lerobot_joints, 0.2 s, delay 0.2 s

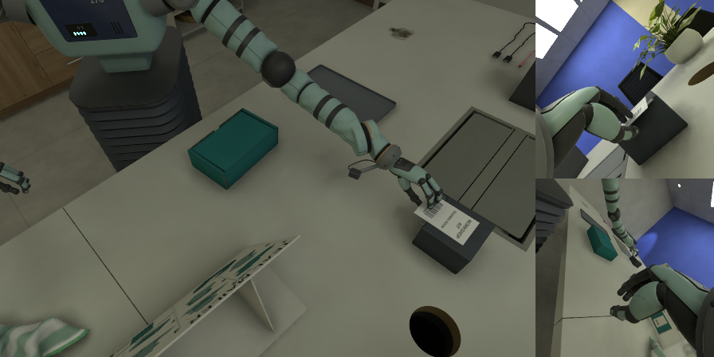R joints 40 44 -18 95 129 -93 -31, 484 -151 886, -1 35 -94, -1 94 35, 19, tips 12 24 105, 18 55 105, 3 55 105. L joints 33 49 20 36 15 -3 20, 574 754 828, 53 43 -73, -57 -46 -68, 15, tips 13 -26 105, 18 -52 106, 3 -54 105. Torso joints 207. Base. Camera 966 383 1470, -61 3 -79, 8 100 -3
{"right_j1.pos": 40.1, "right_j2.pos": 44.4, "right_j3.pos": -17.6, "right_j4.pos": 95.3, "right_j5.pos": 129.2, "right_j6.pos": -92.9, "right_j7.pos": -30.6, "right_grip.pos": 23, "right_thumb_x.pos": 12.4, "right_thumb_y.pos": 23.7, "right_thumb_z.pos": 104.7, "right_index_x.pos": 17.6, "right_index_y.pos": 54.8, "right_index_z.pos": 104.9, "right_middle_x.pos": 3.3, "right_middle_y.pos": 55.3, "right_middle_z.pos": 105.3, "left_j1.pos": 33.1, "left_j2.pos": 48.6, "left_j3.pos": 19.7, "left_j4.pos": 36.4, "left_j5.pos": 14.9, "left_j6.pos": -2.9, "left_j7.pos": 19.7, "left_grip.pos": 18, "left_thumb_x.pos": 12.9, "left_thumb_y.pos": -25.8, "left_thumb_z.pos": 104.7, "left_index_x.pos": 17.8, "left_index_y.pos": -52.5, "left_index_z.pos": 105.7, "left_middle_x.pos": 3.4, "left_middle_y.pos": -53.9, "left_middle_z.pos": 105.1, "t1.pos": 206.9, "forward.pos": 0.0, "left.pos": 0.0, "turn_left.pos": 0.0}

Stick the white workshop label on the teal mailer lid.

{"right_j1.pos": 40.1, "right_j2.pos": 44.4, "right_j3.pos": -17.6, "right_j4.pos": 95.3, "right_j5.pos": 129.2, "right_j6.pos": -92.9, "right_j7.pos": -30.6, "right_grip.pos": 23, "right_thumb_x.pos": 12.2, "right_thumb_y.pos": 23.9, "right_thumb_z.pos": 104.4, "right_index_x.pos": 17.6, "right_index_y.pos": 55.0, "right_index_z.pos": 104.9, "right_middle_x.pos": 3.3, "right_middle_y.pos": 55.6, "right_middle_z.pos": 105.4, "left_j1.pos": 33.4, "left_j2.pos": 49.4, "left_j3.pos": 19.0, "left_j4.pos": 36.8, "left_j5.pos": 15.7, "left_j6.pos": -4.0, "left_j7.pos": 20.3, "left_grip.pos": 0, "left_thumb_x.pos": 12.9, "left_thumb_y.pos": -33.3, "left_thumb_z.pos": 104.8, "left_index_x.pos": 17.8, "left_index_y.pos": -41.8, "left_index_z.pos": 105.9, "left_middle_x.pos": 3.4, "left_middle_y.pos": -46.2, "left_middle_z.pos": 105.2, "t1.pos": 206.9, "forward.pos": 0.0, "left.pos": 0.0, "turn_left.pos": 0.0}
